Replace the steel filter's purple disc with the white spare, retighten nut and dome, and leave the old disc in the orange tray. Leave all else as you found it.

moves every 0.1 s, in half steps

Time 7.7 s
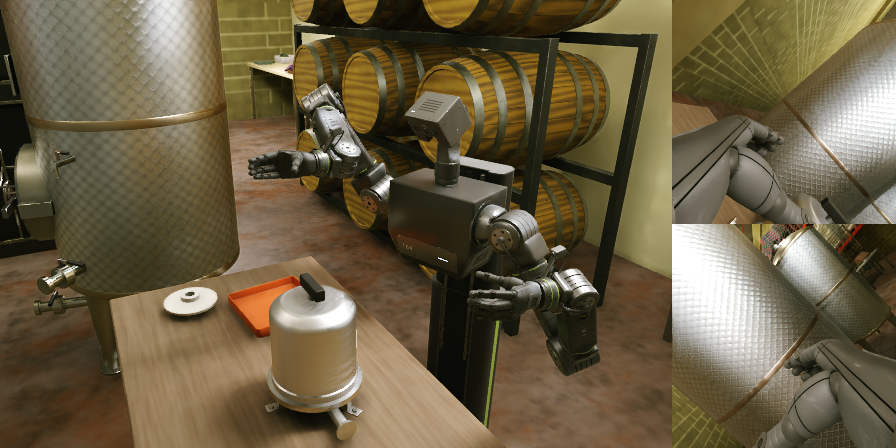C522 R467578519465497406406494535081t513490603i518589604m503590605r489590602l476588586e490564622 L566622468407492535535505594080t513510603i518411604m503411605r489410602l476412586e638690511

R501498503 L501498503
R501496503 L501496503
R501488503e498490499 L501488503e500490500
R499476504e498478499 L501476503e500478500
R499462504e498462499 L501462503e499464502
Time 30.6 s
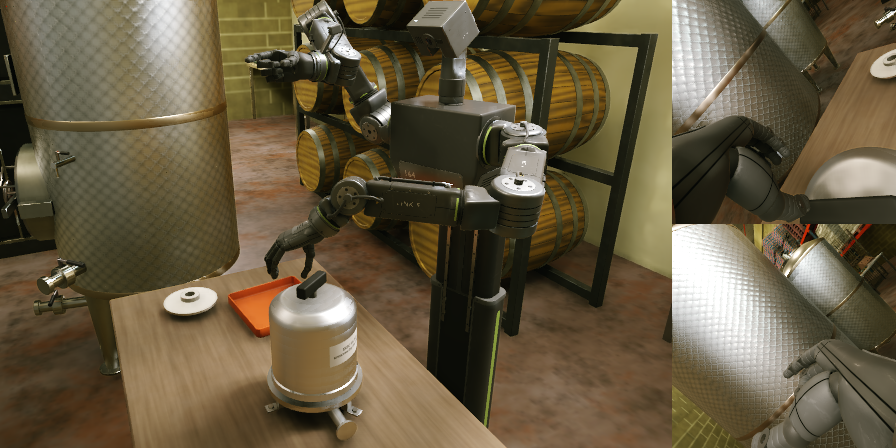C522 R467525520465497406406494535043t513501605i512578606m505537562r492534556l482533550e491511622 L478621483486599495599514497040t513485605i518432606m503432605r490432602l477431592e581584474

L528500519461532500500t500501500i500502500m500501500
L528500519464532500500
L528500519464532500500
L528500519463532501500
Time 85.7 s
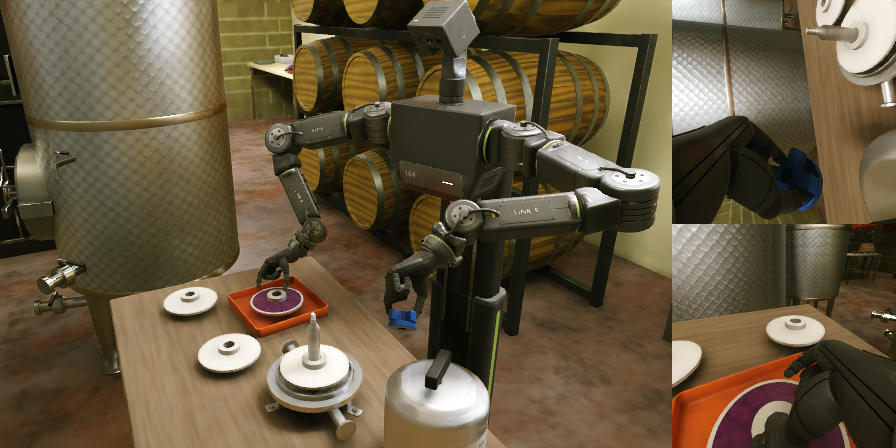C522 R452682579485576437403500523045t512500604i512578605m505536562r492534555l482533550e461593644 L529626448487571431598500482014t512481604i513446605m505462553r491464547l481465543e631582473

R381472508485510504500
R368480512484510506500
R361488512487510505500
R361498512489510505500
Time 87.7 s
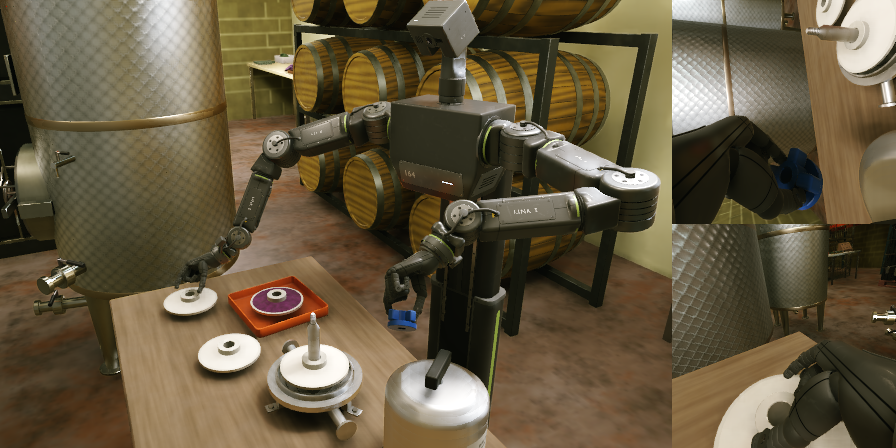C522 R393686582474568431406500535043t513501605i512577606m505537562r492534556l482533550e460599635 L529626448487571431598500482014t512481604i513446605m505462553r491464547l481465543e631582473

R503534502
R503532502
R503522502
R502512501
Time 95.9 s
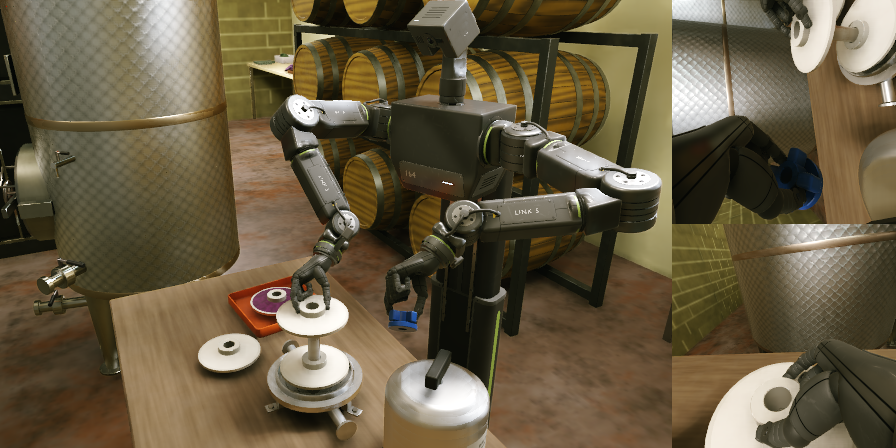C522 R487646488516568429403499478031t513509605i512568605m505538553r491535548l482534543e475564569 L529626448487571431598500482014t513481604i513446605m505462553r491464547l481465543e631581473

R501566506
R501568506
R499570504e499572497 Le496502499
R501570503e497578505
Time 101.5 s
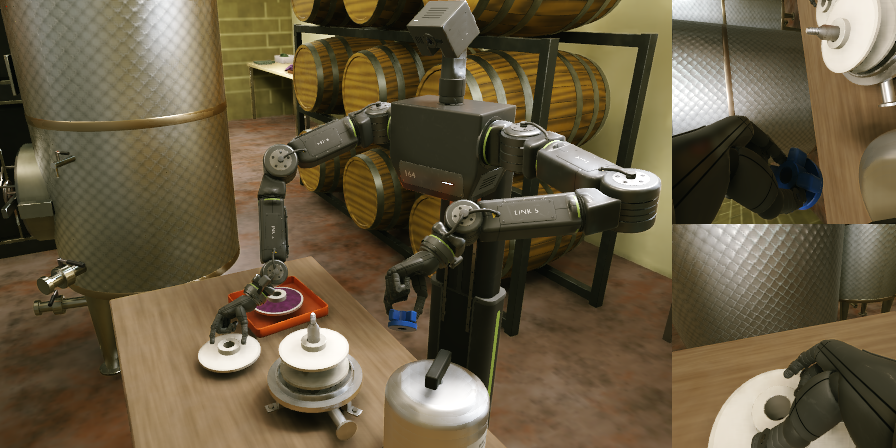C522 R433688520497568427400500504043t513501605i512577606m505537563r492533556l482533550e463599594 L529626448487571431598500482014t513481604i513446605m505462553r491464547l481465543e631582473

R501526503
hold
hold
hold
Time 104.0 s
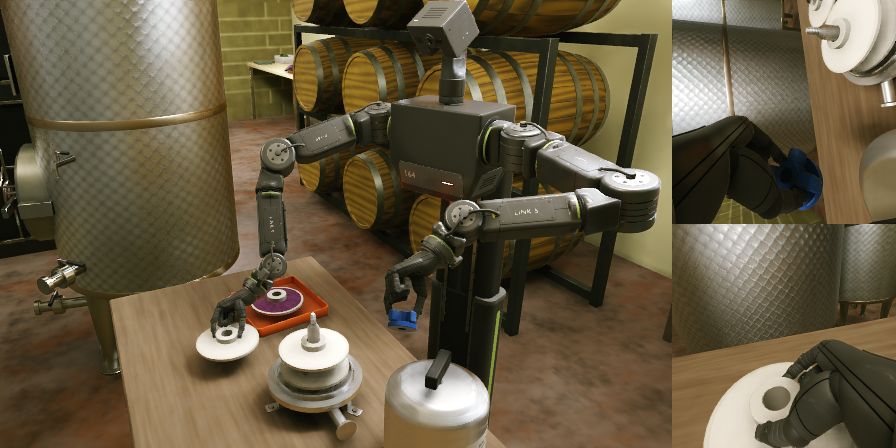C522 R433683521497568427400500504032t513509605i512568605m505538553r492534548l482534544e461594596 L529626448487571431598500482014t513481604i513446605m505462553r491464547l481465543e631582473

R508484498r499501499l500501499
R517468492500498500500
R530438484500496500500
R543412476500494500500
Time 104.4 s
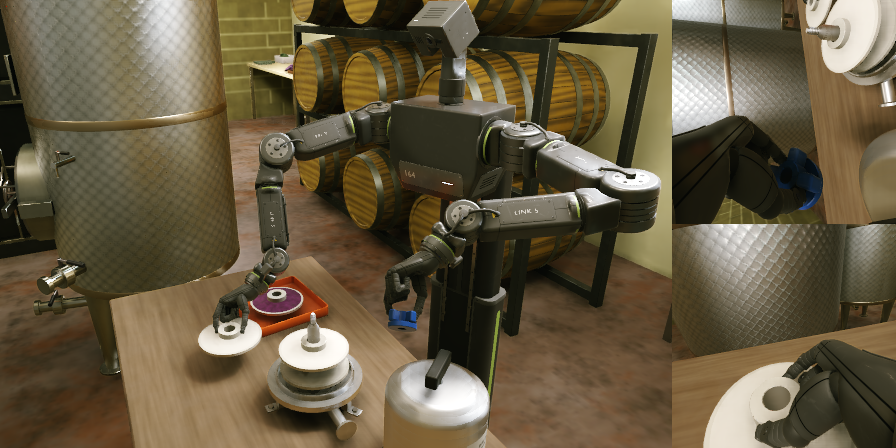C522 R436677519498568427400500503032t513509605i512568605m505538553r491535548l482535543e460591596 L529626448487571431598500482014t513481604i513446605m505462553r491464547l481465543e631582473

R554392471497492501500r500501499
R560380469497492501500
R564376466500490500500
R565372465500490500500
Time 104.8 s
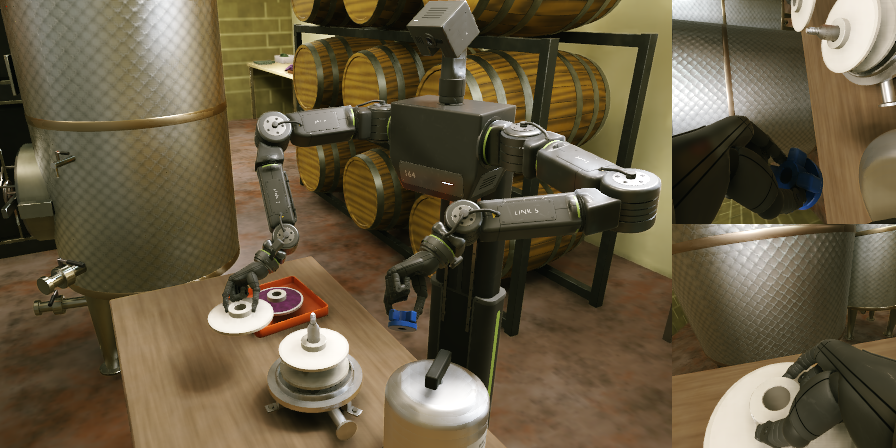C522 R445659514500568427400500499032t513509605i512568605m505538553r491536547l482535543e459577596 L529626448487571431598500482014t513481604i513446605m505462553r491464547l481465543e631582473

R565374465500490500500e514400480
R566378463500490500500e521396476
R570396461500488500500e528408466
R575418457500488500500e533426459
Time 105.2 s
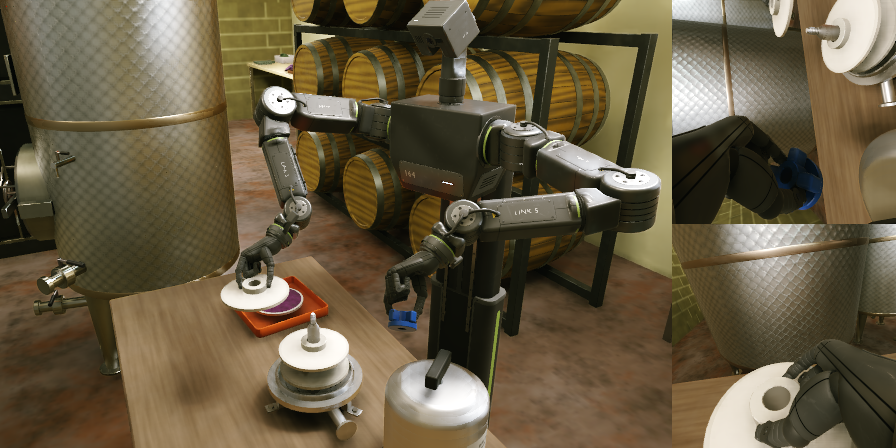C522 R456640507505568427400500494032t513509605i512568605m505538553r491536547l482535543e461561593 L529626448487571431598500482014t513481604i513446605m505462553r491464547l481465543e631582473

R583448453500486500500
R591472448500486500500
R595488446500486500500
R599496444498486499500
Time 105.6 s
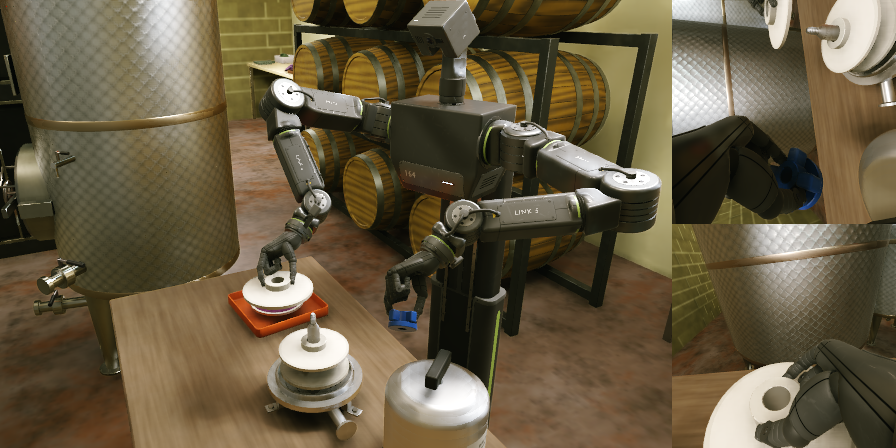C522 R470636499510568428401500486032t513509605i512568605m505538553r491536547l482535543e467556584 L529626448487571431598500482014t513481604i513446605m505462553r491464547l481465543e631582473

R596500445498486499500
R591500448498486499500t500528494r500501500
R575500462500488500500
R555498472500490500500
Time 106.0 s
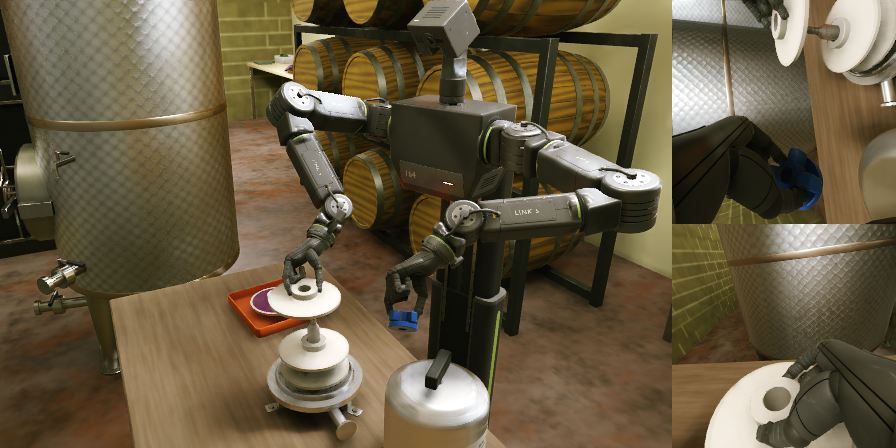C522 R484636490515568428402500479032t512509605i512568605m505538553r491536547l482535543e473557575 L529626448487571431598500482014t513481604i513446605m505462553r491464547l481465543e631582473

R532500485
hold
hold
hold
hold
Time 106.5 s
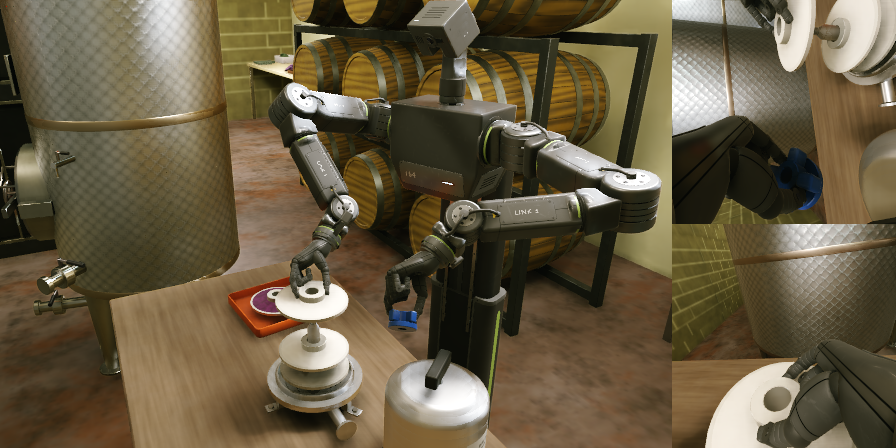C522 R487636489517568429403500477032t512509605i512568605m505538553r491536547l482535543e475557572 L529626448487571431598500482014t513481604i513446605m505462553r491464547l481465543e631582473

R503502502
R502508501t503528494
R502516501
R502526501
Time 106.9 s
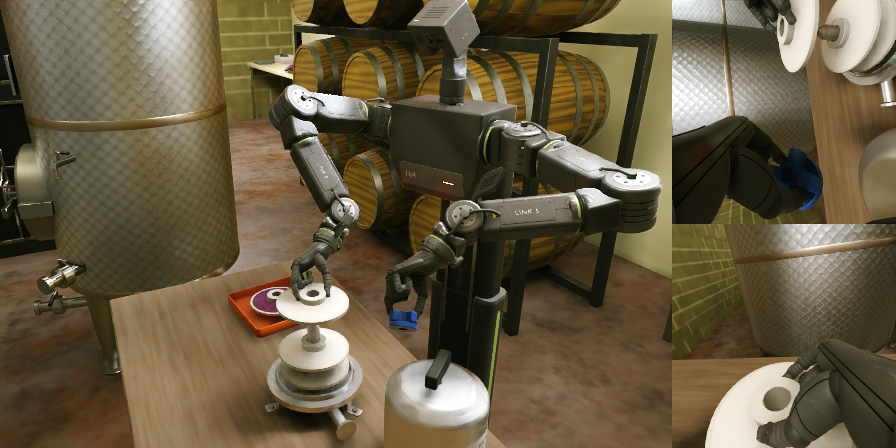C522 R487638488517568429403500477032t512509605i512568605m505538553r491536547l482535543e475558571 L529626448487571431598500482014t513481604i513446605m505462553r491464547l481465543e631582473

R501534503
R501540503 Lt500485496
R499544504
R499546504
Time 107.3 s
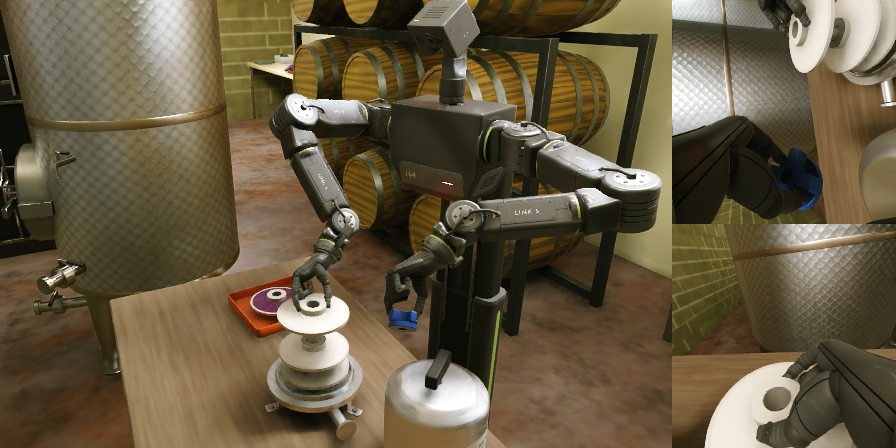C522 R487645488517568429403500477032t512509605i512568605m505538553r491536547l482535543e475563570 L529626448487571431598500482014t512481604i513446605m505462553r491464547l481465543e631582473

R499550504
R501552506
R499546504
R499538504t502522496i502479496
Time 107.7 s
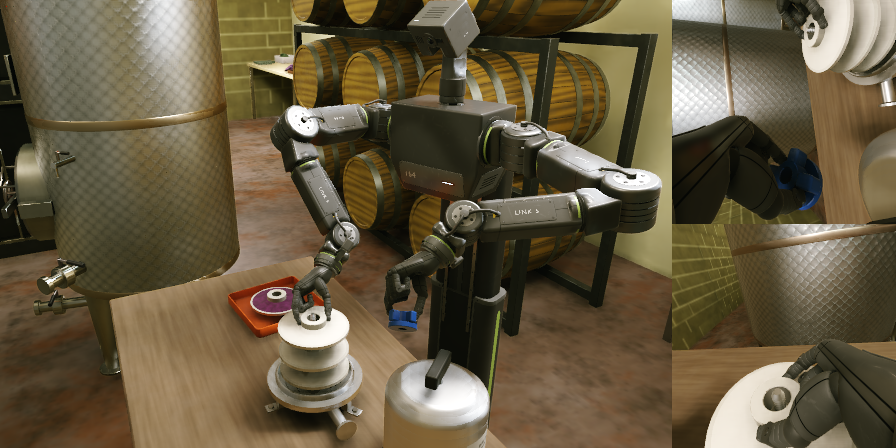C522 R487653488517568429403500477032t512509605i512568605m505538553r491536547l482535543e475569568 L529626448487571431598500482014t512481604i513446605m505462553r491464547l481465543e631582473

R499522504t501507500i501493500
R499508504t500499500i500501500
R501498503t500499500
R501496503
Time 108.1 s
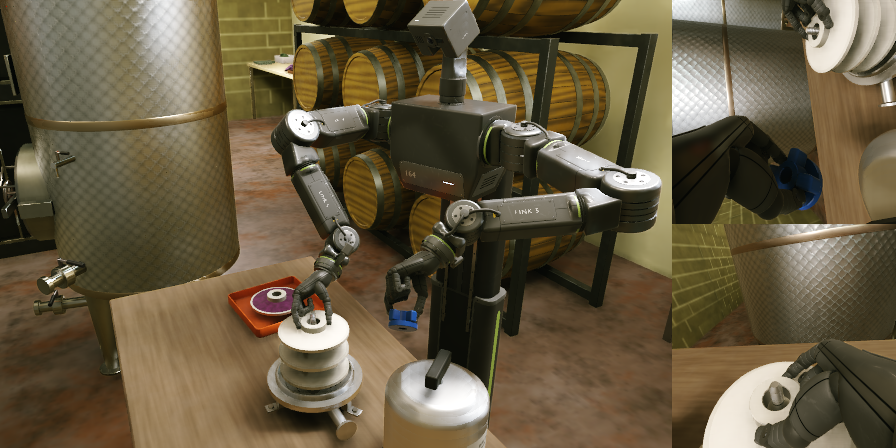C522 R487654488517568429403500477035t513507605i513570606m505538553r491536547l482535543e475572568 L529626448487571431598500482014t512481604i513446605m505462553r491464547l481465543e631582473

Rt499499500i499501500 Lt502485496
Rt500495500i500504500
Rt500491500i500510500m500499504r500500503l501498502
Rt500493500m500500505r500498505l500499504
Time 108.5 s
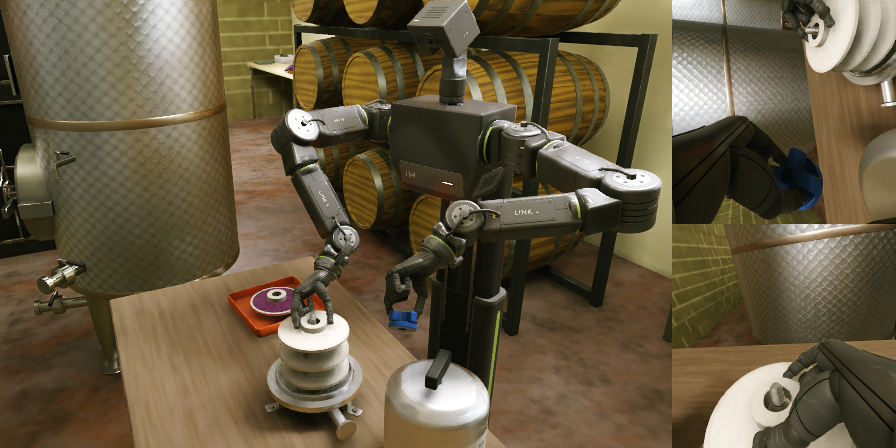C522 R487654488517568429403500477044t512501605i512577606m505537554r492536548l482534544e475571568 L529626448487571431598500482014t513481604i513446605m505462553r491464547l481465543e631582473

Rt500497500i500505500m500500505r500499503
Rm500500505r500498505l500500502
R501498503i500499500m500499504r500499504l501499504
Rt500501500m500499504
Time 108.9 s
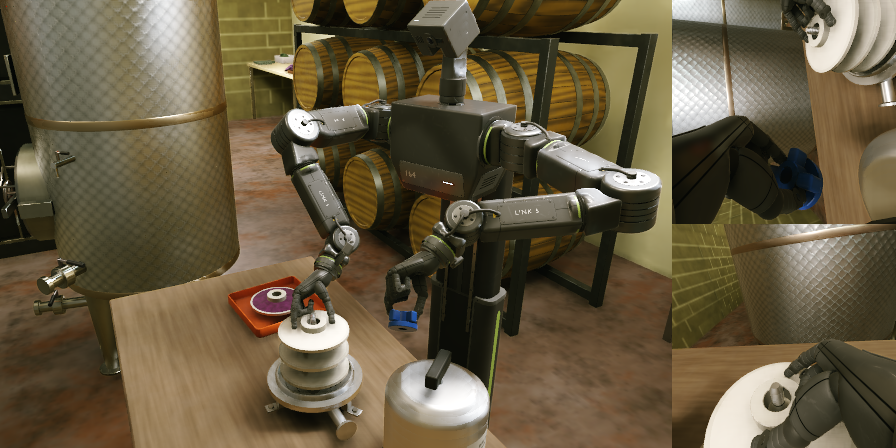C522 R487654488517568429403500477046t512499605i512579606m505537560r492534554l482533548e475571568 L529626448487571431598500482014t513481604i513446605m505462553r491464547l481465543e631582473

hold
Rr500500501
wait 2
R499488504
R499474504 L499498504
R497454505500502500500 L492500512503498499500
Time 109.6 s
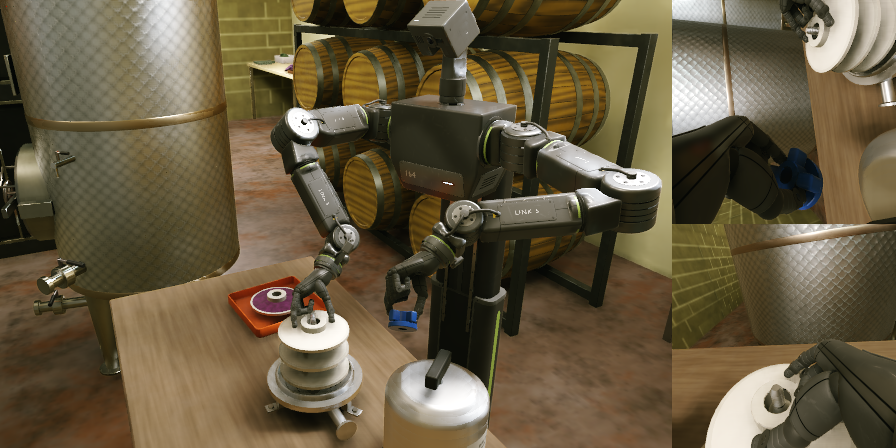C522 R487653488517568429403500477045t512500605i512578606m505537562r492534555l482532550e475570568 L529626448487571431598500482014t513481604i513446605m505462553r491464547l481465543e631582473

R490440510 L481502521509496501500
R476440525500508500500 L462506537519492501500
R455450542500514500500 L447508553529488500500
R431468562500522500500 L432512565534484499500
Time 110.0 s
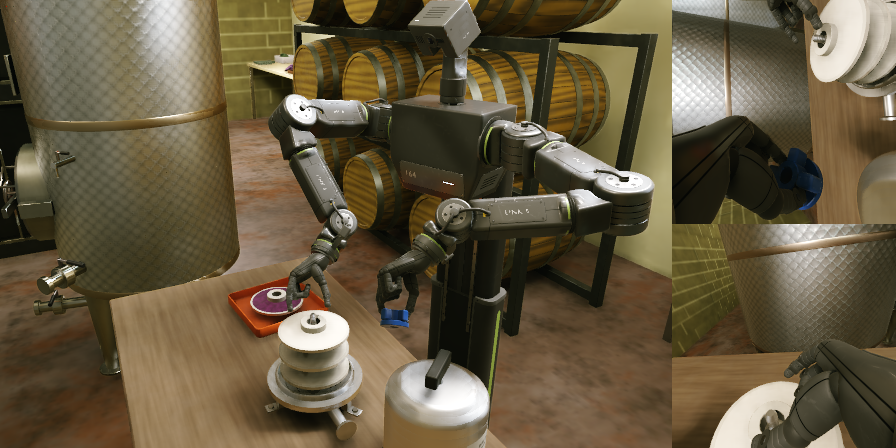C522 R484644491514568428402500481045t512500605i512578606m505537562r492534555l482532550e473562572 L524627452489577437599502485014t513481604i513446605m505462553r491464547l481465543e625582472

R414484577500528500500 L424514572539482500500
R404494584500530500500 L420516574542482499500
R400498586500532500500 L421514577543482501500e407512494
R398500588500532500500 L422514575543480501500e406512499
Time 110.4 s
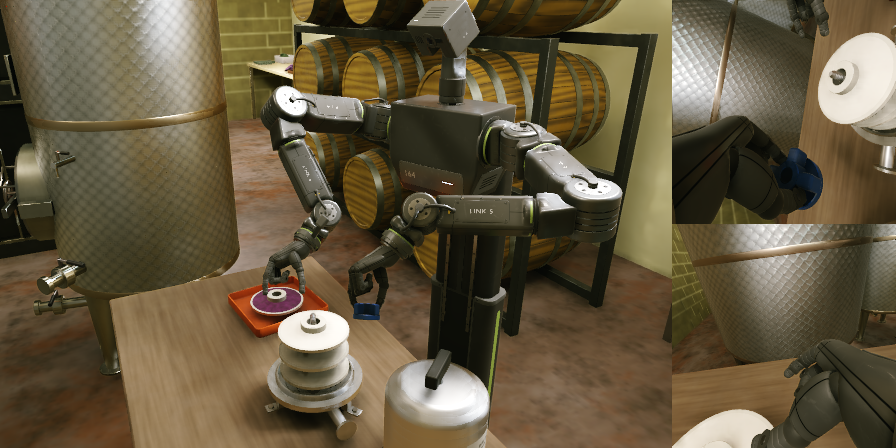C522 R469642503503568427400500497045t512500605i512578606m505537562r492534555l482532550e468559581 L512630464495589455600504496014t513481604i513446605m505462553r491464547l481465543e611585470

R397500590499532502500 L422516575543480501500e406512503
R395502590499532502500 L422516575543480501500
R395502590500532500500e467510572 L422518575540482501500
R400502586500530500500e469512578 L423518573540482501500
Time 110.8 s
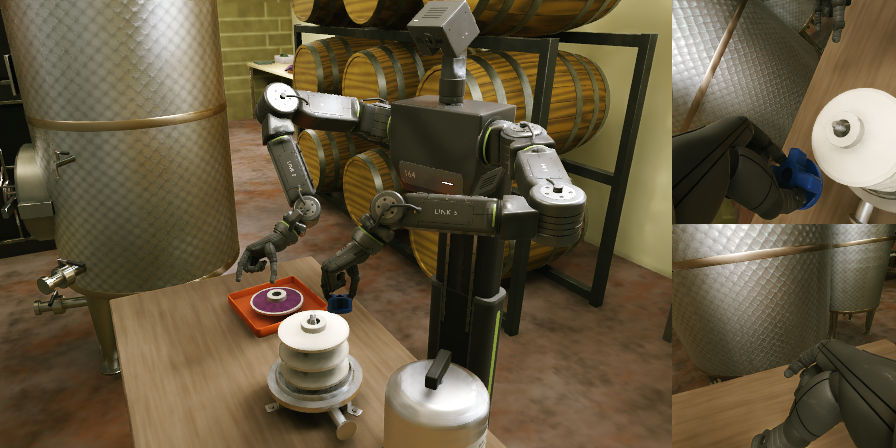C522 R452642517490568427401500514045t512500605i512578606m505537562r492534555l482532550e462559592 L499633476499597477600503508014t513481604i513446605m505462553r491464547l481465543e596587470

R405502583500528500500e471516577 L428522570539482500500
R423502566500522500500e479516563 L442526557533484501500
R444500549500518500500e486512546 L458530544526488501500
R470500530 L476530527
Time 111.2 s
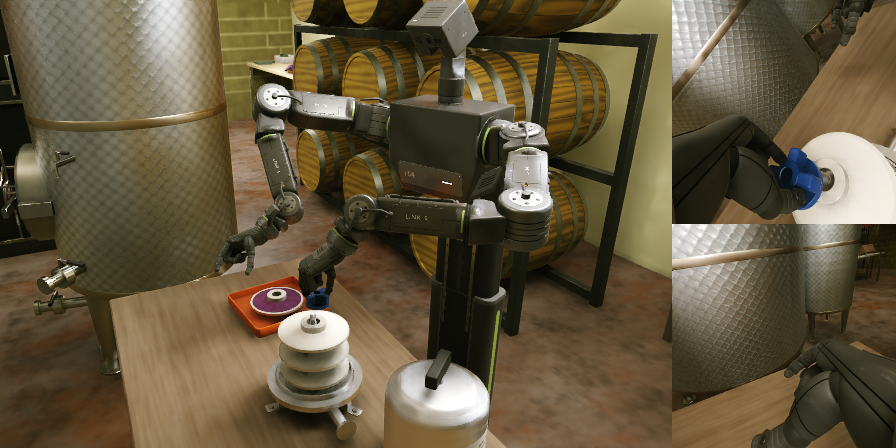C522 R437643528481568429404501527045t512500605i512578606m505537562r492534555l482532550e458561603 L489638487500600496598500517014t513481604i513446605m505462553r491464547l481465543e585591474

L491526513
L499516504
hold
hold
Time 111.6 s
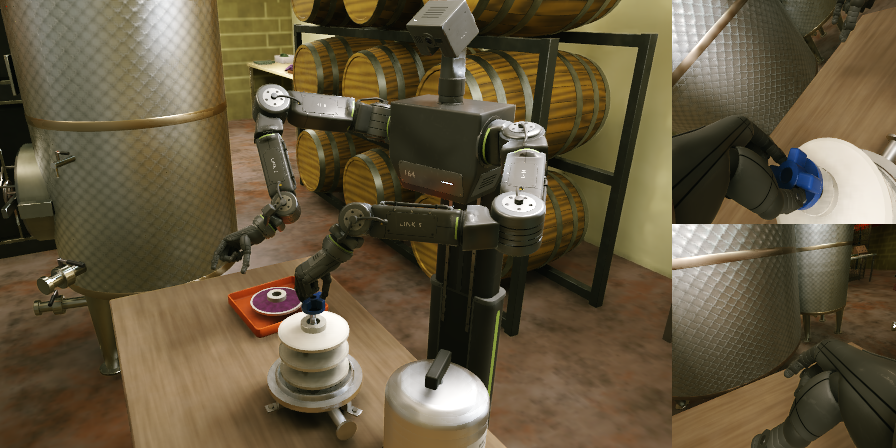C522 R436643530479568430404500529045t512500605i512578606m505537562r492534555l482532550e458561605 L487641488500600500598500519014t513481604i513446605m505462553r491464547l481465543e584593475

L502500501
hold
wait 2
R503498499
R504498498 L504498501
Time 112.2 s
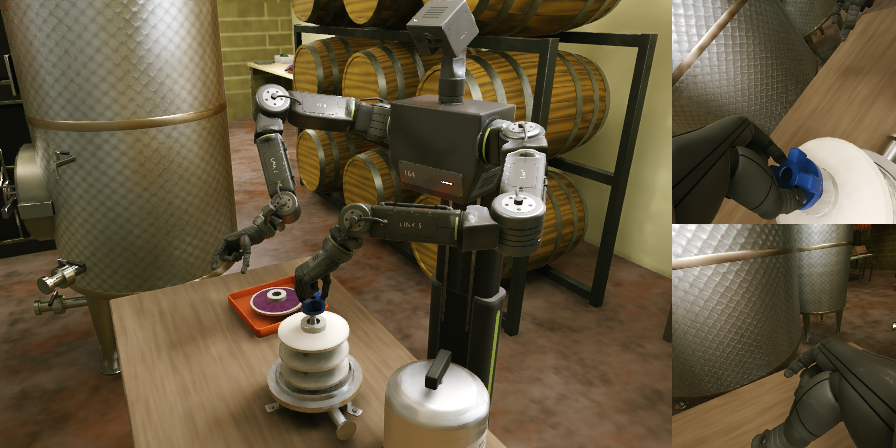C522 R436643530479568430404500529045t512500605i512578606m505537562r492534555l482532550e458561605 L487641488500600500598500519014t513481604i513446605m505462553r491464547l481465543e584593475

L506498499
hold
hold
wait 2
L500506500
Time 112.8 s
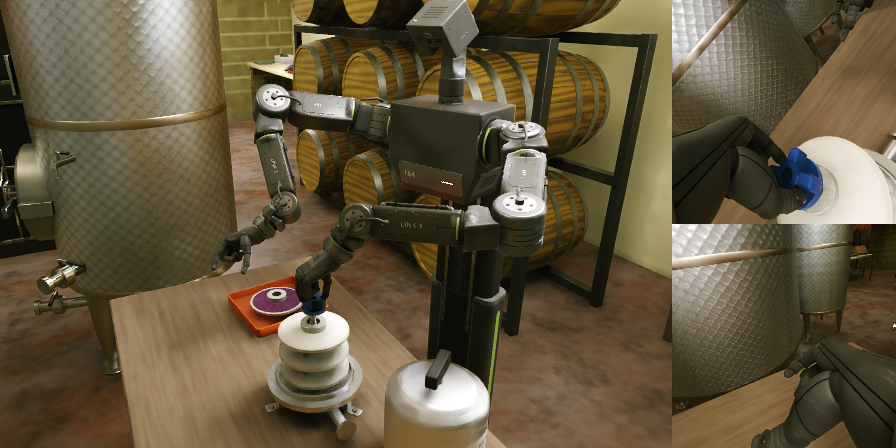C522 R436643530479568430404500529045t512500605i512578606m505537562r492534555l482532550e458561605 L487641488500600500598500519014t513481604i513446605m505462553r491464547l481465543e584593475

L500512500
L500518500
L502520501
L502518501
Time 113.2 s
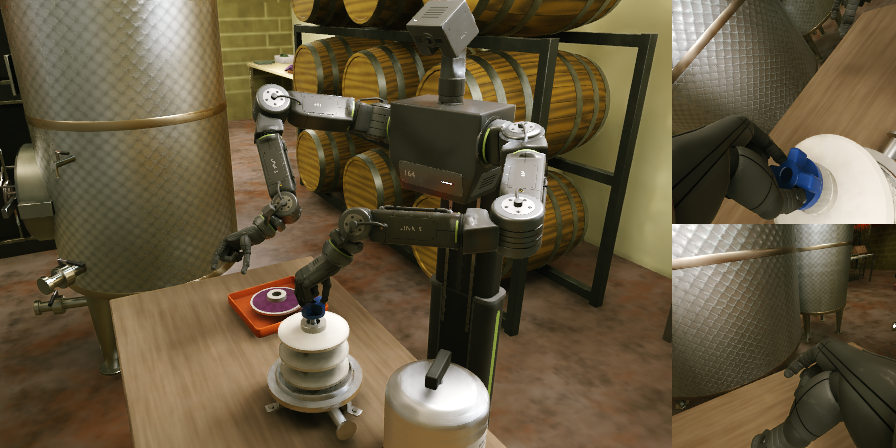C522 R436643530479568430404500529045t512500605i512578606m505537562r492534555l482532550e458561605 L487644488500600500598500519014t513481604i513446605m505462553r491464547l481465543e584594475

L503516502500502500500
L503510502500512500500
L503504502500526500500
L503500502500554500500
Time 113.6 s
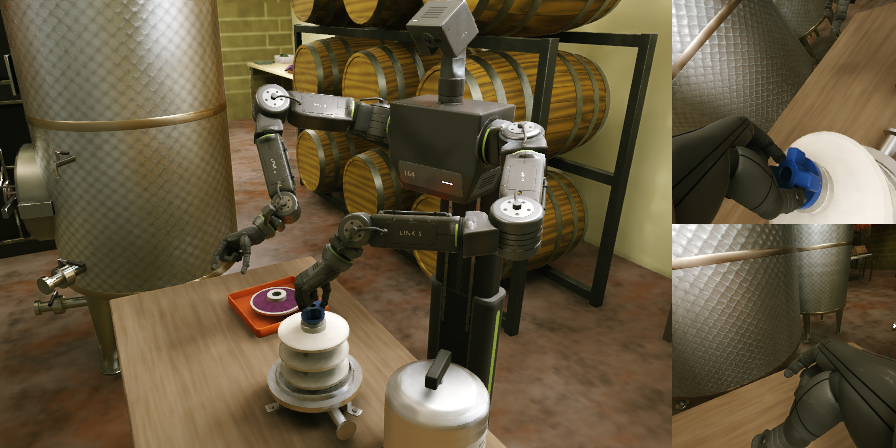C522 R436643530479568430404500529045t512500605i512578606m505537562r492534555l482532550e458561605 L487646488500600500599500513014t513480604i513446605m505462553r491464547l481465543e584595475

L503500502500580500500
L504500501500598500500
L504500501502604501500
L503500502502594501500
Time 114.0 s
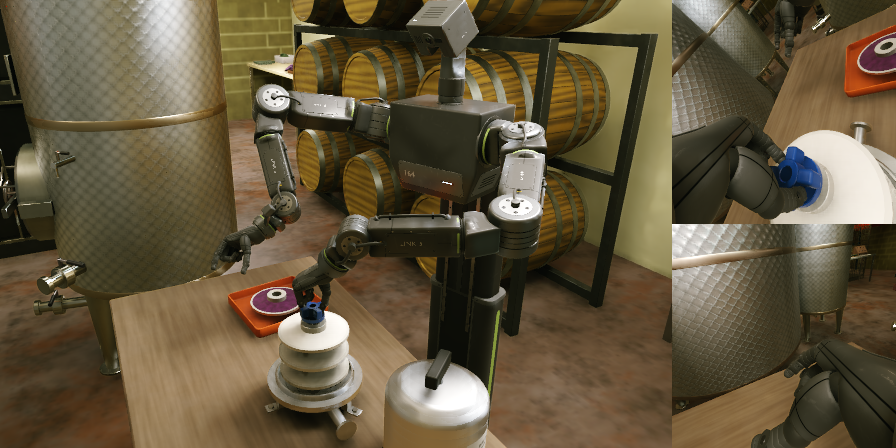C522 R436643530479568430404500529045t512500605i512578606m505537562r492534555l482532550e458561605 L487646488501600499594498467013t514480604i513445605m505462553r491464547l481465543e582595476

L503500502502576504500t499490498i502514496
L503500502502550504500t500497500i501505499
L504500501t500501500i500499500
Lt500501500i500498500
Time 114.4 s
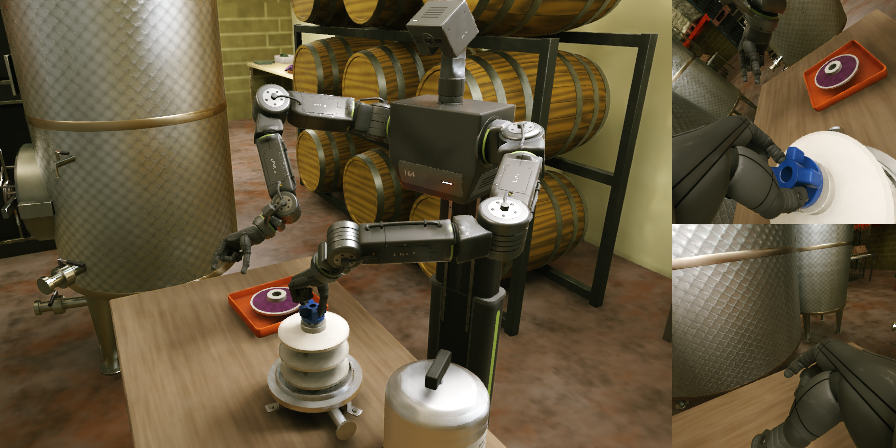C522 R436643530479568430404500529045t512500605i512578606m505537562r492534555l482532550e458561605 L487646488499600500578500438015t515481604i512444605m505462553r491464547l481465543e578597478

Lt499502500i500498500
Lt499502500i500498500
Lt499506500i500493500m500500501r500501501l500501501
Lt499511500i501486499m500501505r500501504l501502504
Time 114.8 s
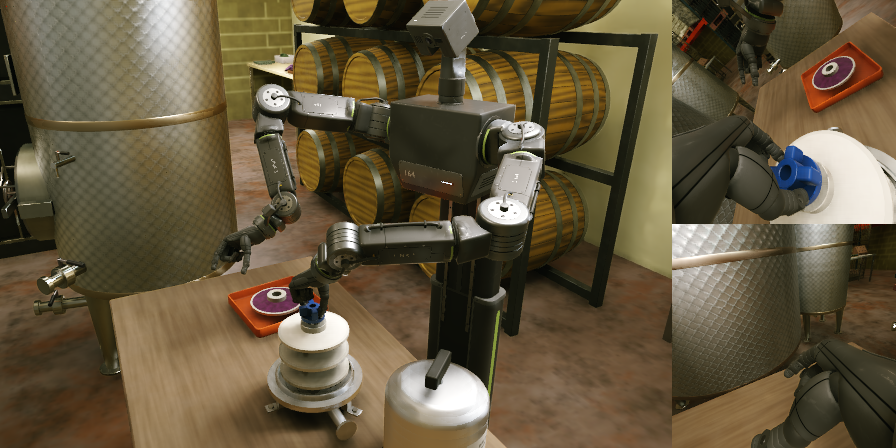C522 R436643530479568430404500529045t512500605i512578606m505537562r492534555l482532550e458561605 L487646488499600500577501437019t514483604i512441605m505462553r491464547l481465543e578597478

Lt499512500i501481499m500502506r500501503l500501503
Lt499508500i501487499m500501506r500501506l501501504
Li500496500m500500505l501501503
Lr500501504l501501503
